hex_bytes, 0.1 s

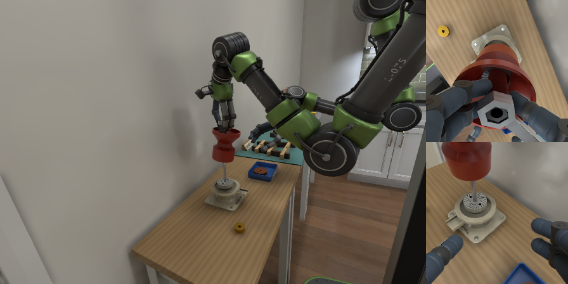R 148 285 736, -80 57 -16, -28 -13 95, 70, tips 0 -44 145, 12 43 146, -12 43 147. L 18 187 657, 0 100 0, -45 0 89, 14, tips 0 18 144, 12 -14 145, -12 -13 146. Camera 462, -3 34 94, 100 8 0

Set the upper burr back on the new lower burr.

8008008008008008007308008008008008008008008008008067F3828800800800FFF800800800800800800800800800
